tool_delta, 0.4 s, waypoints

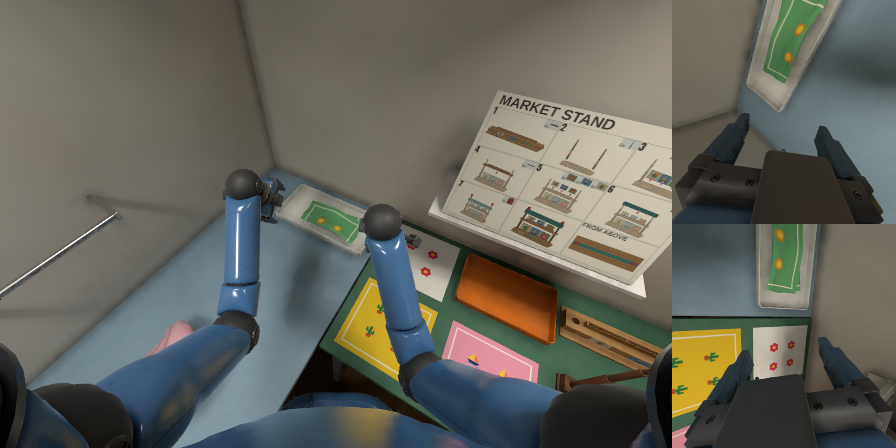R 113 597 443, 10 85 52, 21 -53 82, 94. L -184 597 549, 10 85 52, -21 53 -82, 94. Base. Head 0 52. Camera 856, 0 78 62, 100 0 0

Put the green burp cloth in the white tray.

R462464475495505487500 L495545471505495487500 B500500500 E500501
